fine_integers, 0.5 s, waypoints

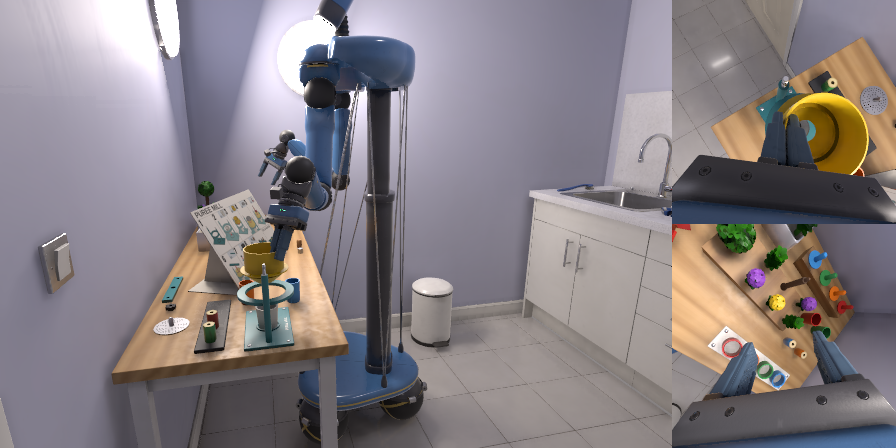R 439 -216 259, 50 0 -87, 85 -21 49, 70. L 96 758 211, 19 47 -86, 93 -37 0, 6. Base. Camera -191 1641 526, 15 -96 -25, -99 -15 -2
43885,-21557,25926,21402,17372,5709,6996,9596,75848,21145,-23041,-15560,-6190,635,0,0,0

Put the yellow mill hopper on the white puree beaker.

43877,-21574,25928,21402,17371,5712,6996,9657,76195,17172,-23028,-15556,-6219,30,-22,30,0
